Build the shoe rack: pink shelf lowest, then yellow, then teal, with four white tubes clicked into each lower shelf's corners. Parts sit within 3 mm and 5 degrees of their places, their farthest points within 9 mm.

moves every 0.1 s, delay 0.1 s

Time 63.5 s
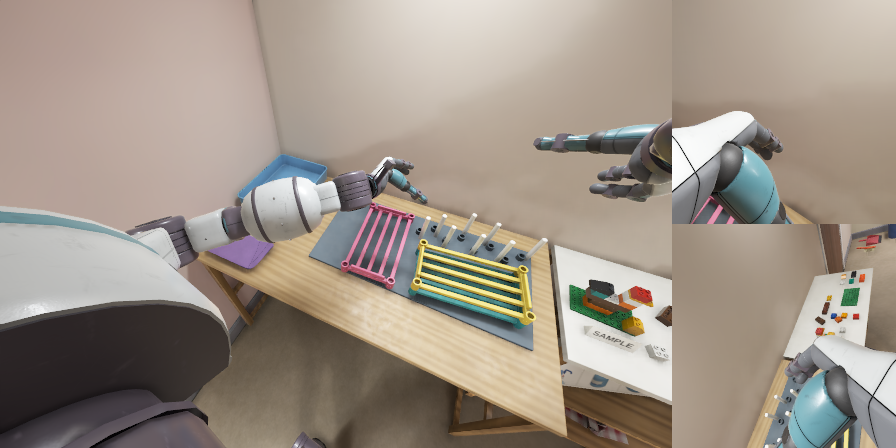C548 R603561341487558581589542485119t521486652i530630654m506630655e654554222 L560619397588546508509500400119t521514652i530370654m506370654e404613337

R481510509503497514500e499509499
R478510510504497516500e499510499
R476510511504496518500e499512498
R473509510504496521500e498514497
R471508510505497524500e497515497
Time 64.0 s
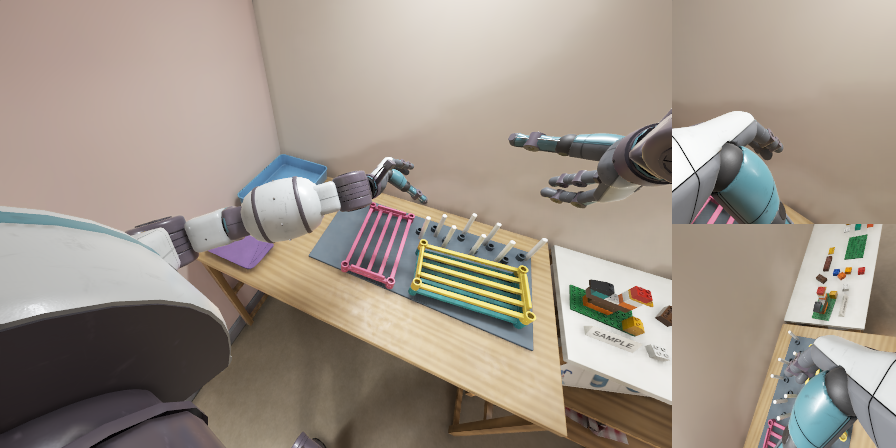C548 R591565346468547583576565493119t521486652i530630654m506630655e653559222 L560619397588546508509500400119t521514652i530370654m506370654e404613337

R468506510505498526500e498516496
R467505509504498528500e498517496
R467500509504498531500e497517495
R468497508504499533500e497519494
R469494507503500535500e496520494
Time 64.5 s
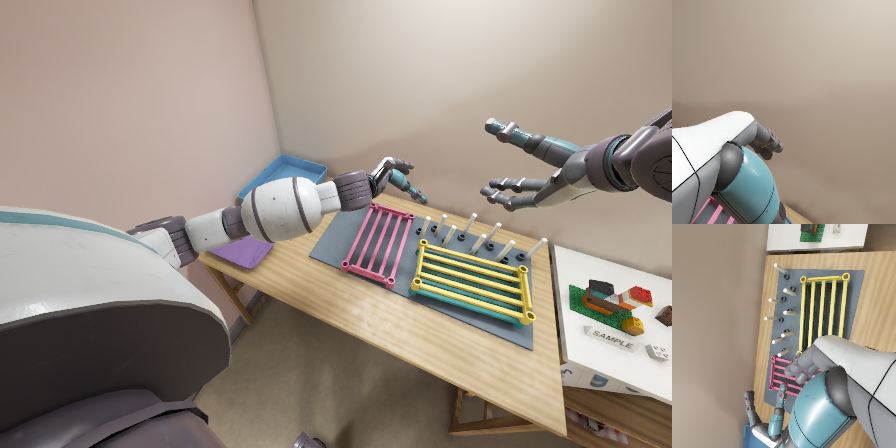C548 R574566352450520584537593501119t521486652i530630654m506630654e652567221 L560619397588546508509500400119t521514652i530370654m506370654e405613337

R471490507503501538500e496521494
R475484507502502540500e495521493
R479483506501502541500e495523492
R485478506501503543500e494522491
R491478506499504546500e494523491
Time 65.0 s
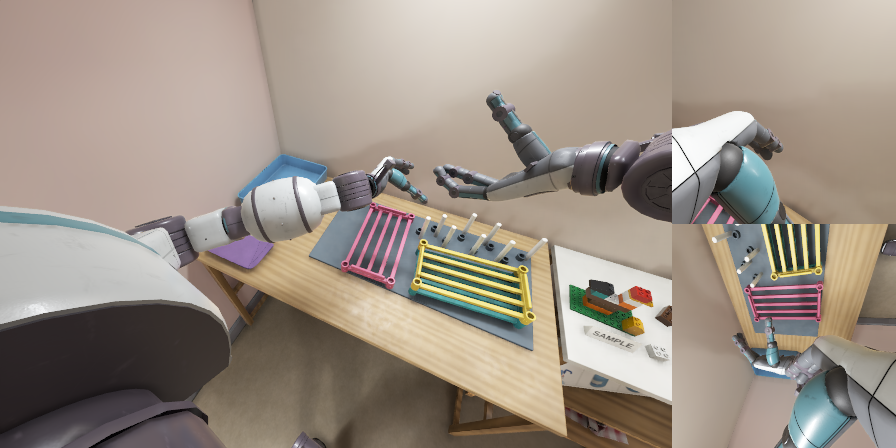C548 R561558355452482586472596504119t521486652i530630654m506630654e649577218 L560619397589546508509500400119t521514652i530370654m506370654e405613337

R497477505496505549500e493523491
R501480504492504551500e492523491
R504484502489504554500e492522490
R507488502486503557500e492522490
R511492502485502559500e492522490
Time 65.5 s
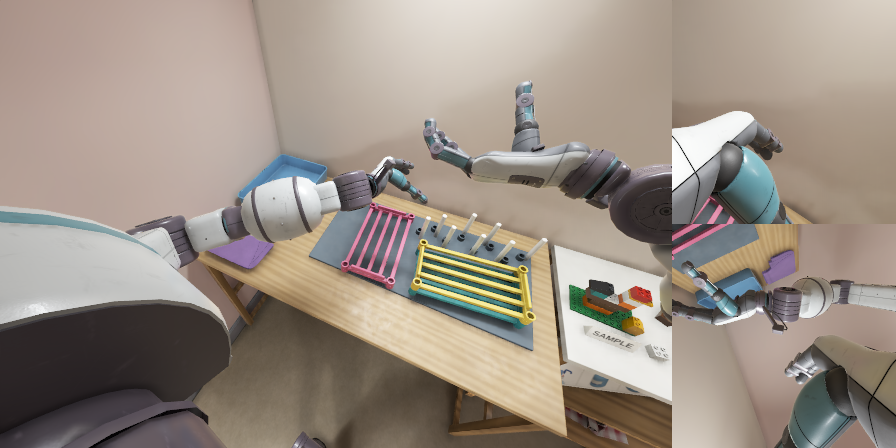C548 R563547358490467594405530500119t521486652i530630654m506630654e646589213 L560619397588546508509500400119t521514652i530370654m506370654e405613337

R517495503484502560500e491523490
R523500504484502559500e489524490
R526505504485501559500e488526490
R530510504486502559500e487526490
R533516504487502558500e487525490
